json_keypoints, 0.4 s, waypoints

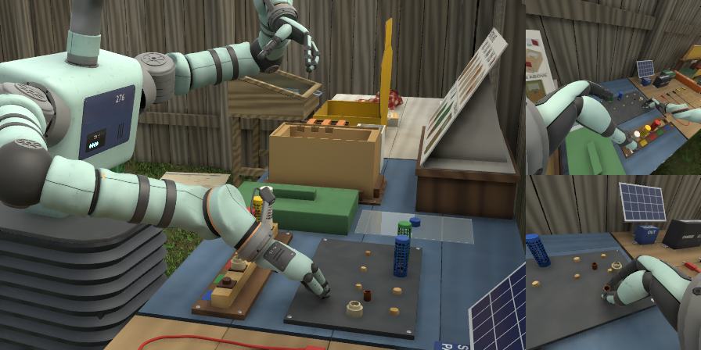R 658 -244 874, 35 54 -77, 84 -54 0, 3, tips 13 27 105, 13 49 106, 5 36 62. L 481 87 1185, -9 -78 -62, -99 2 13, 81, tips 13 10 103, 18 -89 104, 3 -89 105. Base. Camera 926 -1178 1351, -35 89 -29, 93 36 0
{"right": {"points": [616.8, -309.2, 965.7, 648.8, -238.2, 873.8, 668.0, -250.4, 873.8], "thumb": [13.1, 27.5, 104.6], "index": [13.2, 49.4, 106.2], "middle": [4.8, 36.4, 62.1]}, "left": {"points": [492.2, 179.7, 1260.1, 431.0, 87.5, 1191.7, 530.8, 85.8, 1178.8], "thumb": [12.7, 10.3, 103.3], "index": [17.8, -89.0, 104.3], "middle": [3.4, -89.5, 105.3]}, "base": [0.0, 0.0, 0.000]}

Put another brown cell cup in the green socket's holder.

{"right": {"points": [615.9, -309.8, 968.6, 649.0, -239.5, 876.6, 665.9, -250.2, 876.7], "thumb": [13.1, 29.0, 104.1], "index": [14.3, 45.9, 104.7], "middle": [4.8, 36.4, 60.6]}, "left": {"points": [492.0, 179.7, 1260.1, 430.9, 87.5, 1191.6, 530.7, 85.8, 1178.8]}, "base": [0.1, 0.1, 0.000]}
